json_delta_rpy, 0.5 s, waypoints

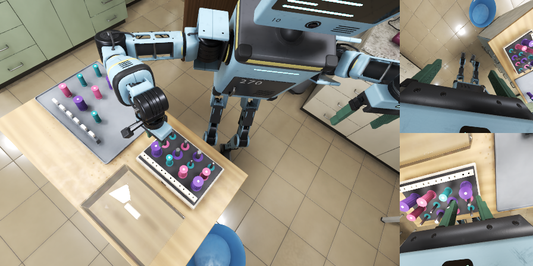R 385 -415 1037, 1 0 -100, -61 -79 -1, 43. L 412 129 1285, 0 0 -100, 0 -100 0, 110. Base. Camera 695 -343 1692, -46 11 -88, -1 99 13

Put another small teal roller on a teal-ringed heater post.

{"right": {"position": {"x": -56.8, "y": -110.4, "z": 0.0}, "grip": 0.43}, "left": {"position": {"x": -0.2, "y": 0.0, "z": -0.2}}}
